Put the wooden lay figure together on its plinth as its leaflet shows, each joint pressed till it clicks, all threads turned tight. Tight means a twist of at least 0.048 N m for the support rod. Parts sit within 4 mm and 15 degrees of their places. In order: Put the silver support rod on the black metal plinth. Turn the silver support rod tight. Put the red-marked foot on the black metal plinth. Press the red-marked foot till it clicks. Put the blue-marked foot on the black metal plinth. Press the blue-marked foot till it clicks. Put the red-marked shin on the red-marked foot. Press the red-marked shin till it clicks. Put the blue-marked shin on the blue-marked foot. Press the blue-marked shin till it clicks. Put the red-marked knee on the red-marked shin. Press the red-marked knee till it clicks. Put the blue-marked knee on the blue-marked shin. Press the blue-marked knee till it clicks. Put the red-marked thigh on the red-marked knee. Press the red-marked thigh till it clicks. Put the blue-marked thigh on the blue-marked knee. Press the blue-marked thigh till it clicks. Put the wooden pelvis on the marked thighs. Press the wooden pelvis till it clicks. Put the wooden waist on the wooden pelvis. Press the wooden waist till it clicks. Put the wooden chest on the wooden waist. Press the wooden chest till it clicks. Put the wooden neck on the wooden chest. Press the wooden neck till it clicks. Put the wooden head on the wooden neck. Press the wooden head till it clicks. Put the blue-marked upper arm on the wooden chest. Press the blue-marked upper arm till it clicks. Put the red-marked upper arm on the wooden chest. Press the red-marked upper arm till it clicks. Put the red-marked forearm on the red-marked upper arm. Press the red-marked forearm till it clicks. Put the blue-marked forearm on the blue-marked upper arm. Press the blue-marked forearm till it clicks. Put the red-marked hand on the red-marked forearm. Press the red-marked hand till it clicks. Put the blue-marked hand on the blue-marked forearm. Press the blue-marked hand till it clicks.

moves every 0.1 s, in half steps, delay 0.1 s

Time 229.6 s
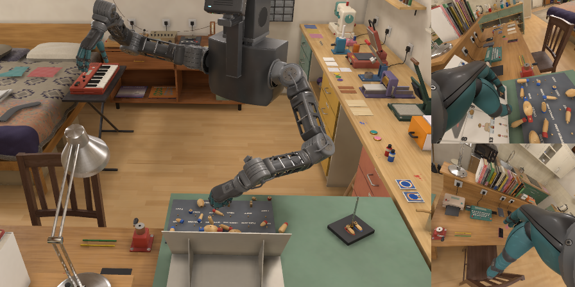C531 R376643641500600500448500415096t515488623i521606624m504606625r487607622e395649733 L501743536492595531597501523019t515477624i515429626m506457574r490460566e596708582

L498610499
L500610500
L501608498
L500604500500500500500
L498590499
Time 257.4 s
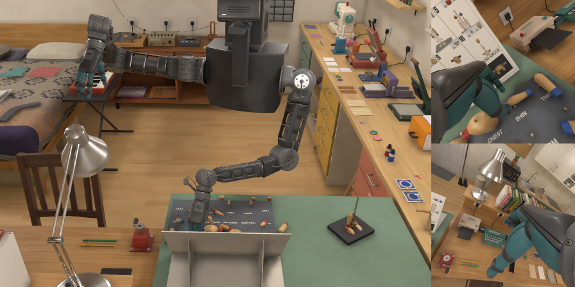C531 R391643580500600500471500404096t515488623i521606624m504606625r487607622e387649674 L474782548492600502522500598019t515477624i515430626m507456574r490460566e569732605

L495508502e498496492
L492510502e498494487
L493508501499498502500e497494489
L492510502e497496494
L492508502e495496493
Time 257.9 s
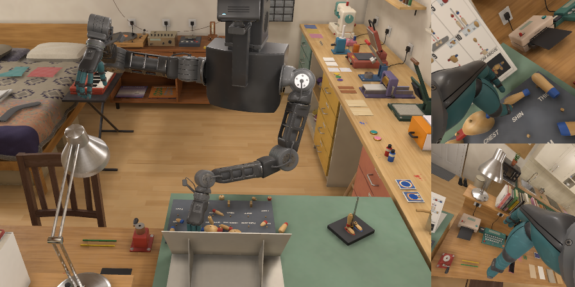C531 R391643580500600500471500404096t515488623i521606624m504606625r487607622e387649674 L472784549491600502521500598019t515477624i515430626m507456574r490460566e568731603

L490508501e496496491
L492508502e495496493
L492510502e495496493
L492510502e495494493
L492510502e493494492
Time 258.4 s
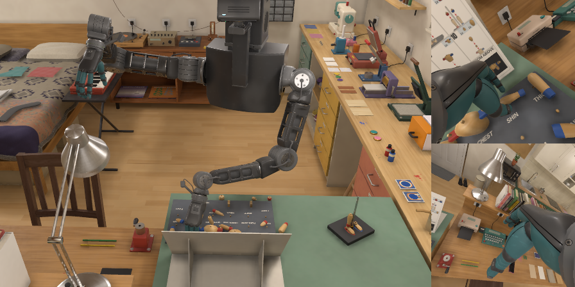C531 R391643580500600500471500404096t515488623i521606624m504606625r487607622e387649674 L470786549491600502521500598019t515477624i515430626m507456574r490460566e567730601

L492508502e494494494
L493508501e494496494
L493508501e495496493
L496510500e497494489
L498510499e499494490
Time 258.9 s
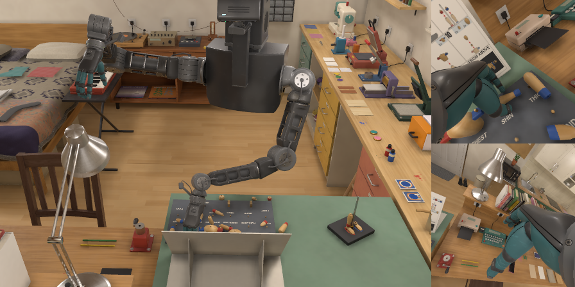C531 R391643580500600500471500404096t515488623i521606624m504606625r487607622e387649674 L469789550491600502521500598019t515477624i515430626m507456574r490460566e565729599

Le501496494
R500500500 L500500500
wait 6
Li500499499
Lt500494500i500506500
Li500505500
L499500502i500504500
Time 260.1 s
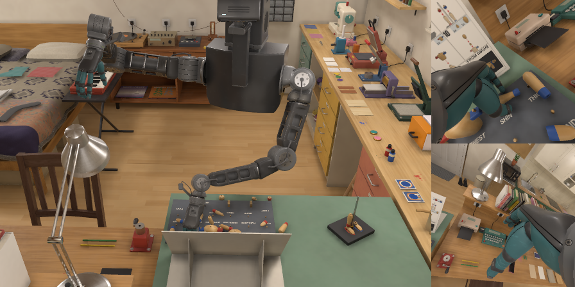C531 R391642580500600500471500404096t515488623i521606624m504606625r487607622e387649674 L469789550491600502521500598016t515475624i515432625m507456574r490460566e566728598

Lt500495500i500506500
Lt500496500
Lt500496500i500505500
Lt500496500i501506500
Lt500501500
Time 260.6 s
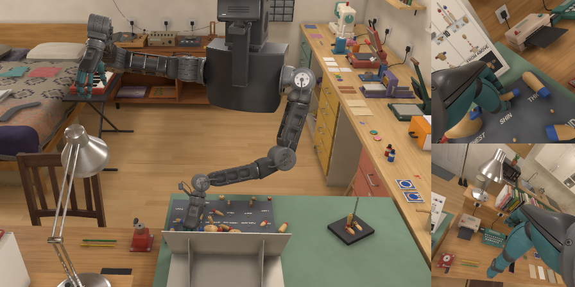C531 R391642580500600500471500404096t515488623i521606624m504606625r487607622e387649674 L468789550491600502521500598006t515468625i515438626m507456574r490460566e565728598

Lt501496499i501505499r500500499
Lt501492498i501508497m500500497r500500497
L502500501i501506497
L500496500t501490498i501508498m500500497r500500497
L500488500i501508498m500500497r500500497
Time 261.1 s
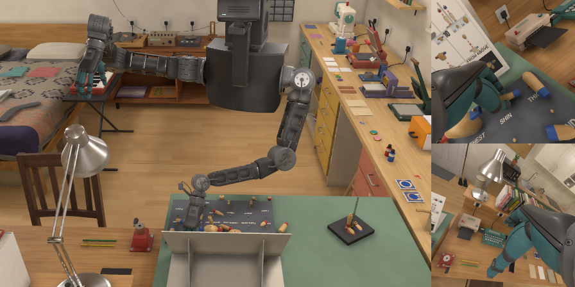C531 R391642580500600500471500404096t515488623i521606624m504606625r487607622e387649674 L469789550491600502521500598004t515468625i516440625m507456571r490460563e566728598

L500474500i501509498m500500497
L501462498t501492498m500500497r500500497
L501462498
L500470500m500500497r500499498
L502484501
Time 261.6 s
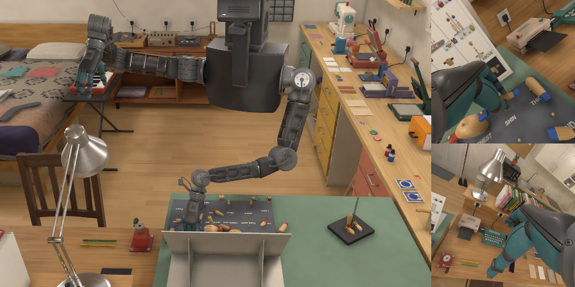C531 R391642580500600500471500404096t515488623i521606624m504606625r487607622e387649674 L469782550491600502521500598004t515467625i515440626m507456568r490460559e567728597

L500494500
Lm500500498r500499499
hold
hold
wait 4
L508486502497506496500
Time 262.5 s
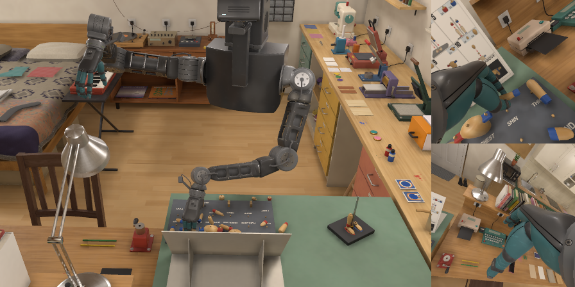C531 R391642580500600500471500404096t515488623i521606624m504606625r487607622e387649674 L469781550491600502521500598004t515467625i515440626m507456564r490458558e567728597

L519472506496510491500
L543458509495518484500
L565452515494524478500
L586456517493528476500
L597466523491530475500e591496479
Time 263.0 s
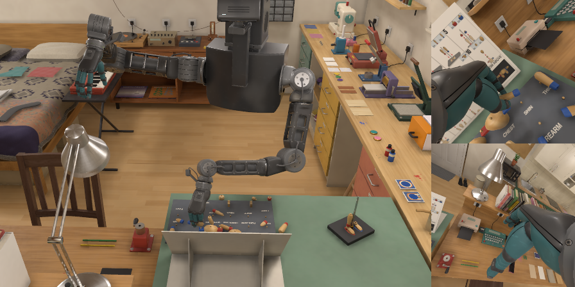C531 R391642580500600500471500404096t515488623i521606624m504606625r487607622e387649674 L482771552505600497537501593004t515467625i515440626m507456564r490458558e579728594

L601476523488532475500e599490481
L606482523486532475500e602484484
L606488523486530476500e603480490
L606490523486530476500
L606494523485530478500
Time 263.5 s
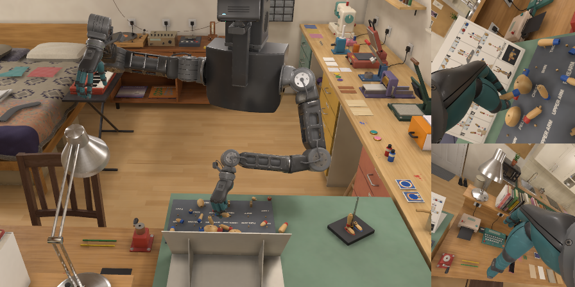C531 R391643580500600500471500404096t515488623i521606624m504606625r487607622e387649674 L509766557522596481561502579004t515467625i515440626m507456564r490458558e604724590

L606494523484530480500
L608498522481530481500
L609498521479530480500e611442513
L610502523478530481500e609430518
L609500521479530484500
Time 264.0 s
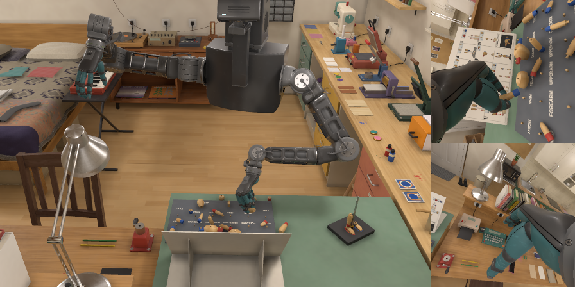C531 R391642580500600500471500404096t515488623i521606624m504606625r487607622e387649674 L536765562529586458580503560004t515467625i515440626m507456564r490458558e633711593

L611504521479530484500
L610504519478530486500
L611506517475530487500
L613506518474530488500
L613508518473530490500
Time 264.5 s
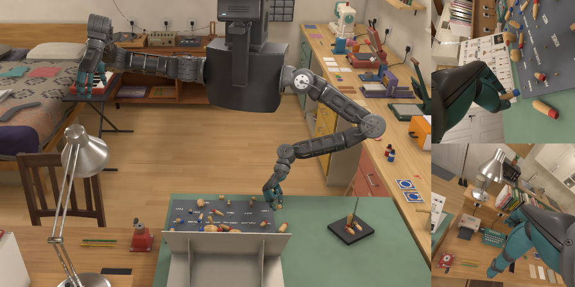C531 R391642580500600500471500404096t515488623i521606624m504606625r487607622e387649674 L564765566524571434593502536004t515467625i515440626m507456564r490458558e656687603

L612508515474530493500
L613510513474530493500
L614510512473530495500
L614510512472530496500
L613512509472532496500
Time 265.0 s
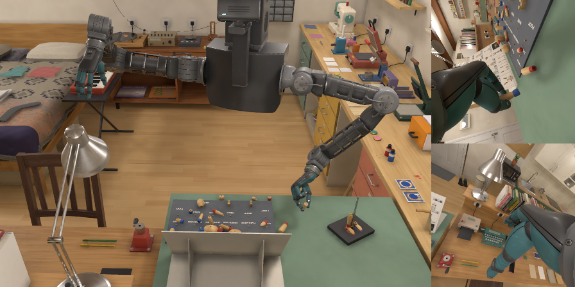C531 R391642580500600500471500404096t515488623i521606624m504606625r487607622e387649674 L593767569508553416599503510004t515467625i515440626m507456564r490458558e664665610

L614512507473532499500
L614514505472532501500
L613516502473530504500
L610518498473530504500
L609520491475530505500
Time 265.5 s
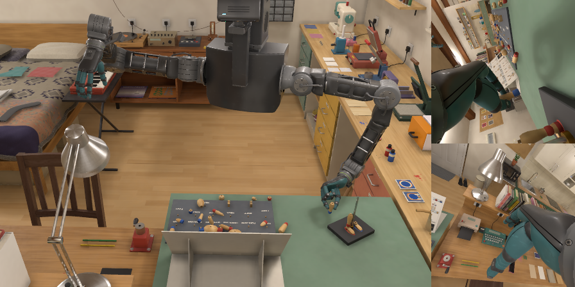C531 R391642580500600500471500404096t515488623i521606624m504606625r487607622e387649674 L621770569483532407598503483004t515467625i515440626m507456564r490458558e664664611

L606522485477528506500
L593522475478526506500
L575522470481522506500
L550516470485514503500
L528512477490508501500
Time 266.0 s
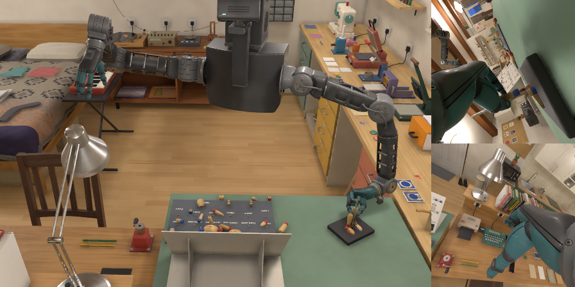C531 R391642580500600500471500404096t515488623i521606624m504606625r487607622e387649674 L641774564461514409592503461004t515467625i515440626m507456564r490458558e661680610

L514506487
hold
hold
Lt500494498
hold
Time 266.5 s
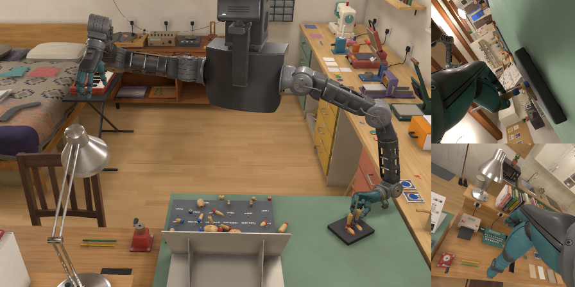C531 R391642580500600500471500404096t515488623i521606624m504606625r487607622e387649674 L643775563459512410591503459004t515466624i515438627m507456564r490458558e660683610

L501498494
L503496499501498494500
L504494502502498492500
L504494505503498490500
hold
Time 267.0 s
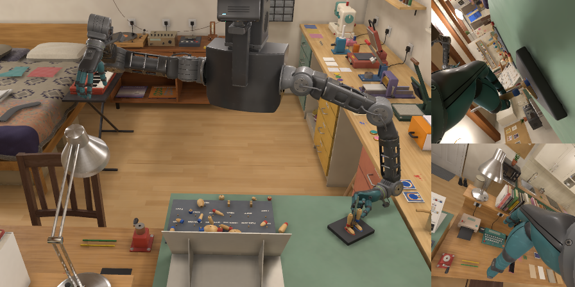C531 R391642580500600500471500404096t515488623i521606624m504606625r487607622e387649674 L643774563460515409592500460004t515467624i515440626m507456564r490458558e661680610

hold
hold
hold
L498502504501500503500
L495504504502500505500
hold
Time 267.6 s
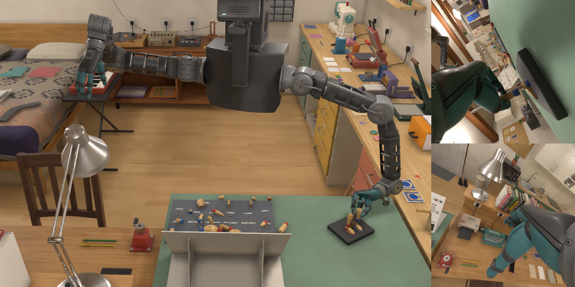C531 R391642580500600500471500404096t515488623i521606624m504606625r487607622e387649674 L643774564460516409592500460004t515467624i515440626m507456564r490458558e661680610

hold
L500504500
L500510500
L500512500502500501500
L500512500
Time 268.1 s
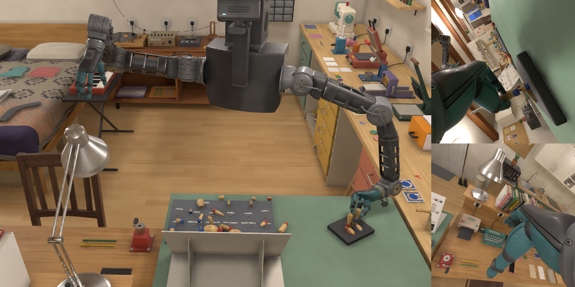C531 R391642580500600500471500404096t515488623i521606624m504606625r487607622e387649674 L643776564460516410592501460004t515467624i515440626m507456564r490458558e661682611

hold
hold
hold
Lt501496499i501505498
Lt499500500i500501500
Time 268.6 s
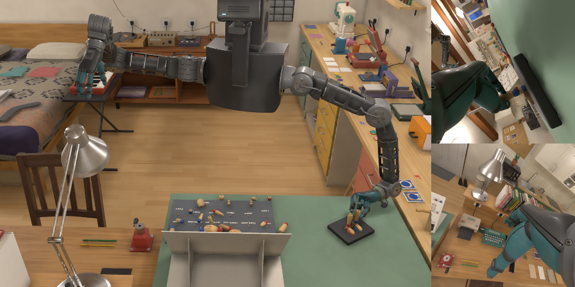C531 R391642580500600500471500404096t515488623i521606624m504606625r487607622e387649674 L642777564460516410592502460004t515467624i515440626m507456564r490458558e660682611

Lt500502500i500498500
Lt500504500i499496500
Lt500507500i499492499m500500502r500501502
Lt501506500i500494499r500501505
Lt501503500i500497500m499501507r500501506
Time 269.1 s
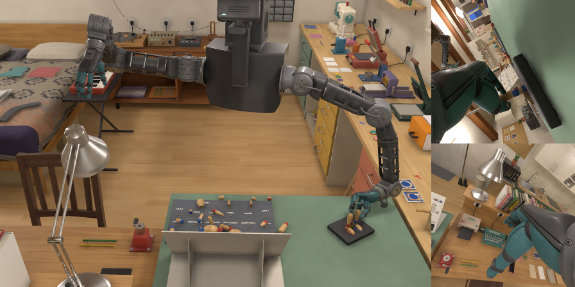C531 R391642580500600500471500404096t515488623i521606624m504606625r487607622e387649674 L643777564460516410592502460012t514472625i515434626m507456565r490459559e660683611

Lm499500505r500501505
L502498505500498500500t500499500i500501500r500501503
L504496514503496499500m500500502r500500502
L504494522506490497500m500500502
L500492525514480496500m500500502r500500501
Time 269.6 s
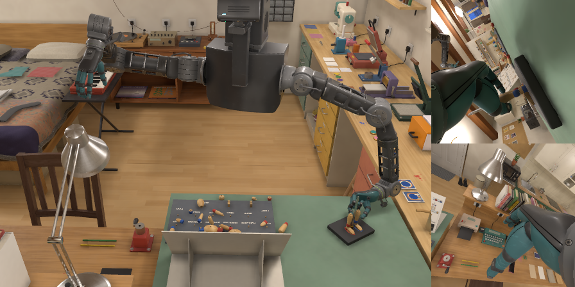C531 R391642580500600500471500404096t515488623i521606624m504606625r487607622e387649674 L643777566462517409592502462014t515474625i515432626m506456571r490460565e661680611

L493490526518472496500m500500502
L489488521522468496500m500500502
L488488518524468497500m500500502
L489486517524466497500
L490486515523466499500
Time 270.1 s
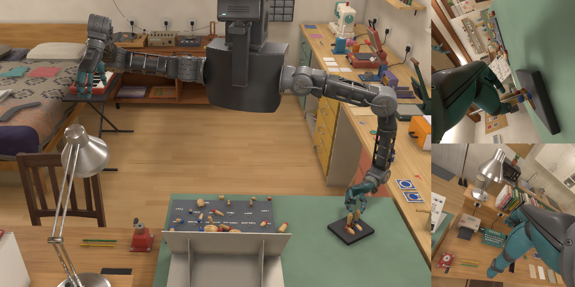C531 R391642580500600500471500404096t515488623i521606624m504606625r487607622e387649674 L642775571487535407599503487014t515473625i515432626m506457574r490460566e664666611

L491484513524466502500
L492484511524468502500
L494482511523468503500
L498482508522466505500e501454507
L500480504523466508500
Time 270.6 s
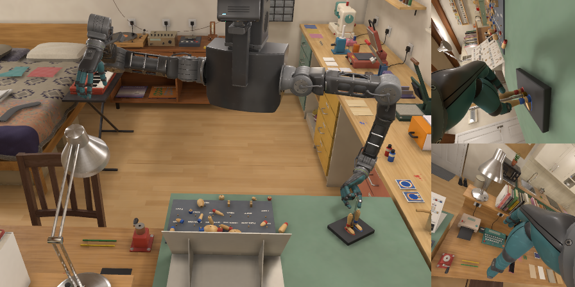C531 R391642580500600500471500404096t515488623i521606624m504606625r487607622e387649674 L641771575513554417598503517014t515473625i515432626m506457574r490460566e664654611

L502480501523466508500
L504480500522466510500
L506480497521466511500
L508480493521468511500
L510482490520468513500
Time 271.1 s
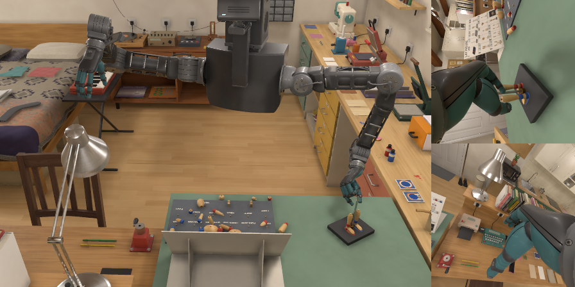C531 R391642580500600500471500404096t515488623i521606624m504606625r487607622e387649674 L643767576531570436588504547014t515473625i515432626m506457574r490460566e663643613

L511484488519466515500
L514486487518466517500
L512486486518466517500
L512486486517466518500
L513486484515466519500
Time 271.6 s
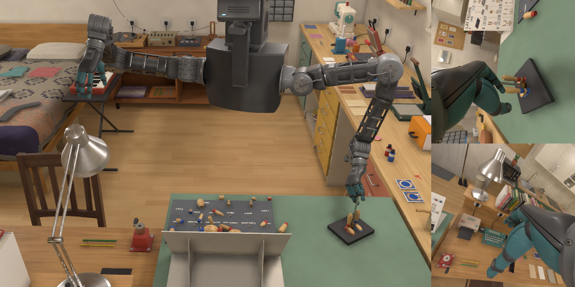C531 R391642580500600500471500404096t515488623i521606624m504606625r487607622e387649674 L646764574536584459570505571014t515473625i515432626m506457574r490460566e662634615

L514488483512468520500
L511490483512468520500
L510490481512466520500
L510490481511466522500
L506492481508466523500
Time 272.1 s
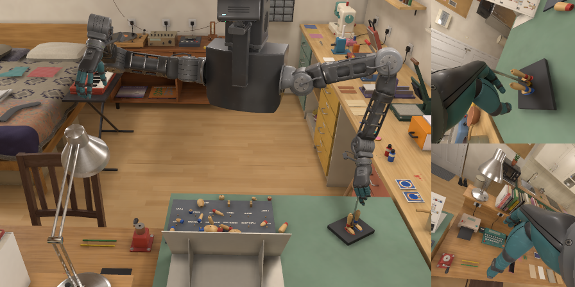C531 R391642580500600500471500404096t515488623i521606624m504606625r487607622e387649674 L649761570529593479545506589014t515473625i515432626m506457574r490460566e661630617

L502496483507466524500
L494500485506466523500
L490502490505466525500
L485504494503468524500
L485506499500468525500
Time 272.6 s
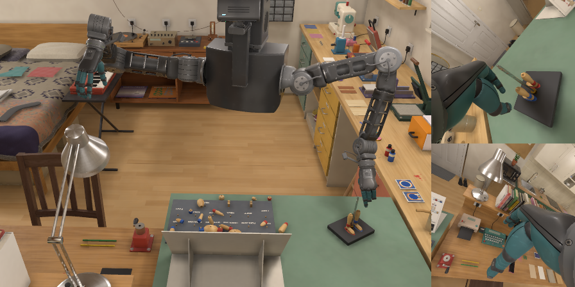C531 R391642580500600500471500404096t515488623i521606624m504606625r487607622e387649674 L647761567513599491515507599014t515473625i515432626m506457574r490460566e661630618

L486508501498466524500
L486508504498466524500
L486506504497468523500
L485506506494468524500
L485506506496472520500
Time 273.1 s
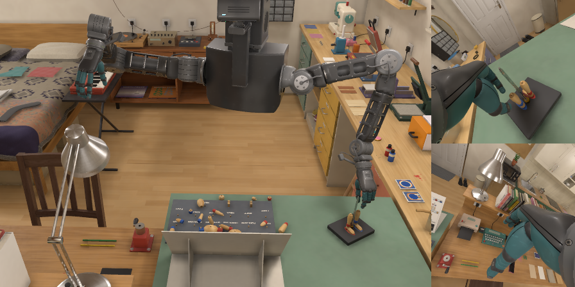C531 R391642580500600500471500404096t515488623i521606624m504606625r487607622e387649674 L643763568495599491484509598014t515473625i515432626m506457574r490460566e663634620

L490506506496480516500
L495502502497488510500
L497502501498494504500
L498500499
hold
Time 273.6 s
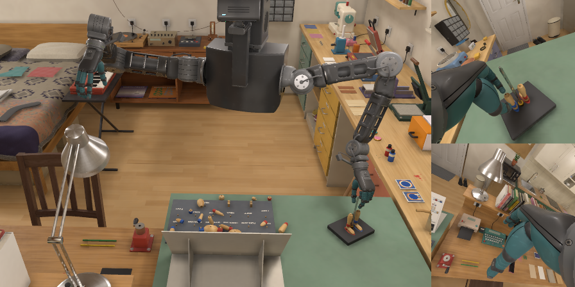C531 R391642580500600500471500404096t515488623i521606624m504606625r487607622e387649674 L640764568487598487470509595014t515473625i515432626m506457574r490460566e663635620

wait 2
L499504502
L498506504497498501500
L498508504
L499508502
L500510500
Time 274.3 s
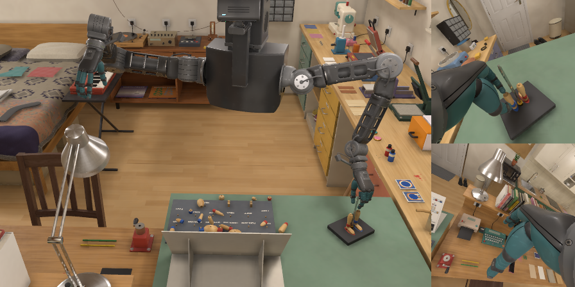C531 R391642580500600500471500404096t515488623i521606624m504606625r487607622e387649674 L640765569487598485469510595014t515473625i515432626m506457574r490460566e664637620

L498510499
L500512500
L499516502
L499520502
L498524504
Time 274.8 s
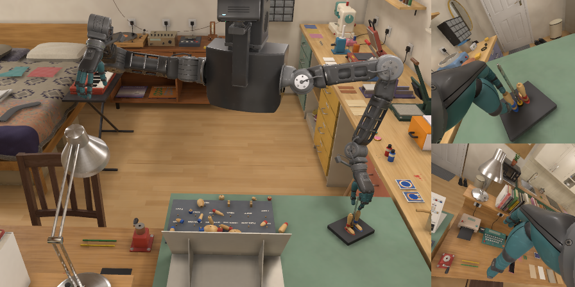C531 R391643580500600500471500404096t515488623i521606624m504606625r487607622e387649674 L640766568487598484469512594013t515473625i515433625m506457574r490460566e664639619

L498500504500500500500
L495500509504500502500
Li499498501
hold
Li500501500
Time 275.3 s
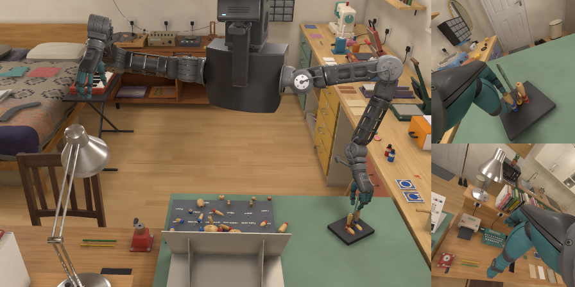C531 R391643580500600500471500404096t515488623i521606624m504606625r487607622e387649674 L640766568487598484469511594014t515473625i515432626m506457574r490460566e664638619

Li500501500
L500500500501500498500t500503500i500497500
L504492502503500495500
L505482503505498491500t500503500i500496500
L509466500509494484500i500498500
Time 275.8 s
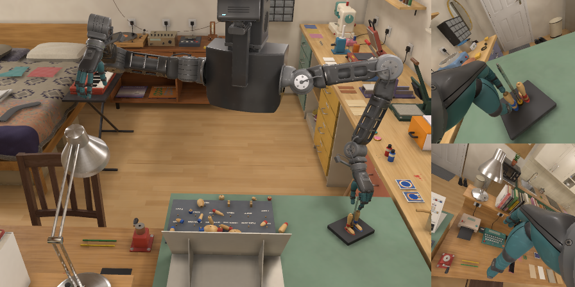C531 R391642580500600500471500404096t515488623i521606624m504606625r487607622e387649674 L641764569490598486469510595018t515476625i515430626m506456574r490460566e663636620

L511454497512492474500
L509444491515492467500i500501500
L504440484517494464500
L495438472517494464500
L486438463518494462500
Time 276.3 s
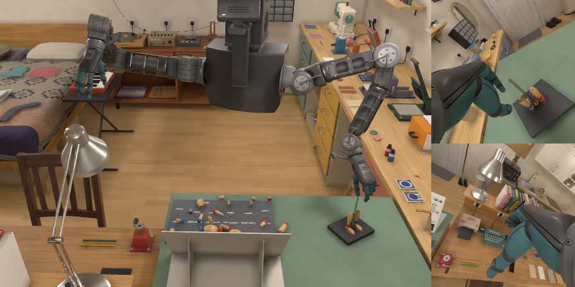C531 R391642580500600500471500404096t515488623i521606624m504606625r487607622e387649674 L643751566517599498466508594018t515477625i515430626m506456574r490460566e659625618

L472438451519496465500e487490466
L458440439521498466500e496514461
L443444428519502469500
L433452423514506474500
L426462419510510482500
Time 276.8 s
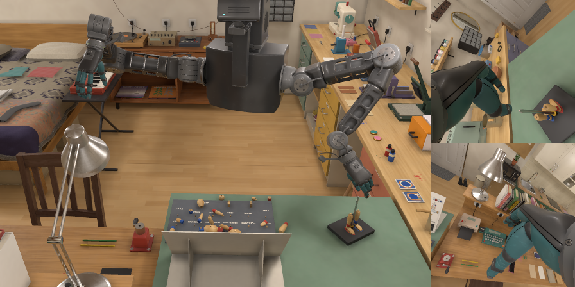C531 R391642580500600500471500404096t515488623i521606624m504606625r487607622e387649674 L633736550544589512468503595018t515477625i515430626m506456574r490460566e659632609

L419474418507512490500
L418486421504514500500
L417498426501516510500
L417510430497520519500
L419518436496524525500
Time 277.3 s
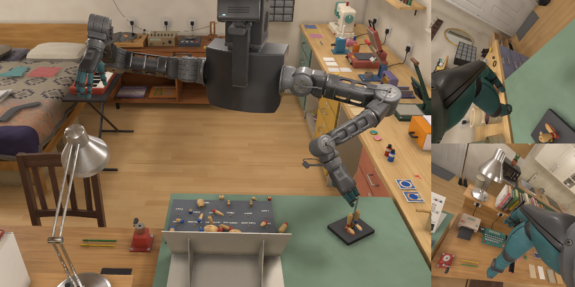C531 R391642580500600500471500404096t515488623i521606624m504606625r487607622e387649674 L612733531543590510481499598018t515477625i515430626m506456574r490460566e660674604

L427524447495524529500
L436530454495524534500
L443534462496522537500
L450534471496522537500
L456534476498520538500
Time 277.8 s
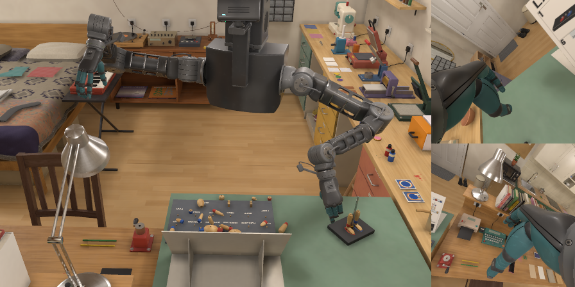C531 R391642580500600500471500404096t515488623i521606624m504606625r487607622e387649674 L595741520517599501500499600018t515477625i515430626m506456574r490460566e657685603

L461536479501520537500
L464536483502520538500
L467536485502520538500
L473538487502518538500
L473538490505518537500
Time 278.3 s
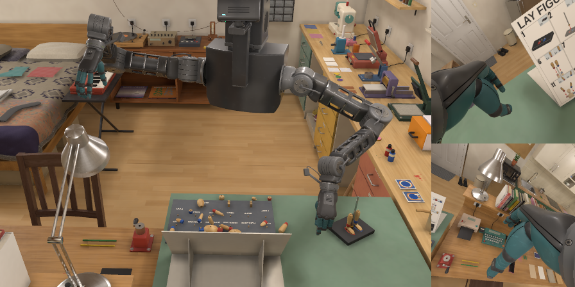C531 R391642580500600500471500404096t515488623i521606624m504606625r487607622e387649674 L585750515485599503517499598018t515477625i515430626m506456574r490460566e657687605

L475536491508518536500
L478532490506516535500
L483526493505512528500
L488518496503508520500
L493508496501506510500
